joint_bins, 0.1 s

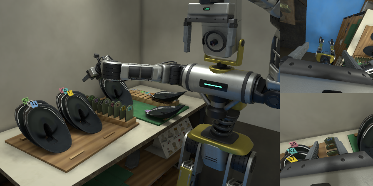R joints 98 30 89 104 131 54 -65, 119 -776 244, 4 -81 -59, -100 -5 0, 52. L joints 157 5 -131 55 158 -111 37, 395 84 531, 0 0 -100, 0 -100 0, 110. Torso joints 457. Base. Camera 1032 366 628, -74 -60 -31, -63 78 1

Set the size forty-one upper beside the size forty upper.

132 116 130 128 119 118 137 120 128 127 128 125 128 126 128 255 126 128 128 128
